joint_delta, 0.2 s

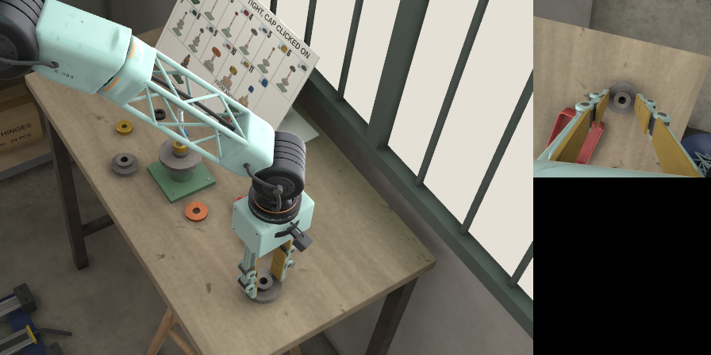R joints 36 62 66 0 52 -130, 836 -582 42, 0 0 -100, -100 -7 0, 56. Torso joints 161. Camera 309 -1225 1379, 39 49 -78, 84 -54 7

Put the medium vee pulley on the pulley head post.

R500500500500500500460
